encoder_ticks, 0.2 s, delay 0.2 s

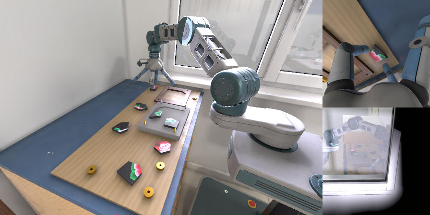R joints -14 41 50 58 0 73 44, 670 -195 49, 0 0 -100, 31 -95 0, 61, tips 0 -40 157, 124 0 138, 0 40 157, -124 0 139. Torso joints 528. Base. Camera 216 545 393, 40 -76 -51, -87 -49 4
1891,2519,2611,2707,2050,2875,2554,61,0,-40,157,124,0,138,0,40,157,-124,0,139,528,0,0,2048

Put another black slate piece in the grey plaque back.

1889,2522,2621,2715,2050,2858,2553,61,0,-40,157,124,0,138,0,40,157,-123,0,139,528,0,0,2048
